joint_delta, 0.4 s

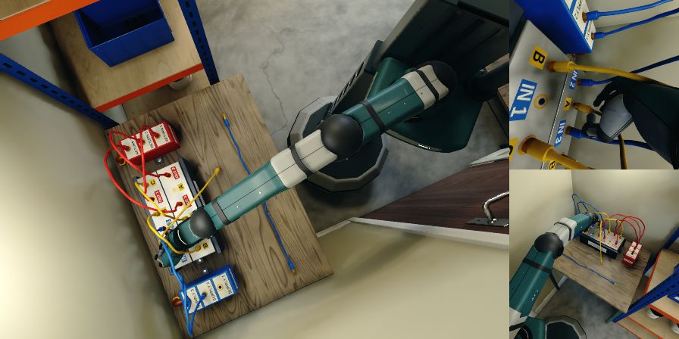R joints 34 62 51 13 -57, 734 -475 138, 8 -66 -74, 99 15 -2, 9, tips 17 30 106, 17 65 108, 6 43 75. Torso joints 657. Base. Camera 522 -270 1032, -11 -6 -99, -42 91 -1

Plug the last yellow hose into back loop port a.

R500501499501500496t500504500i501493499m500501498 B500500500
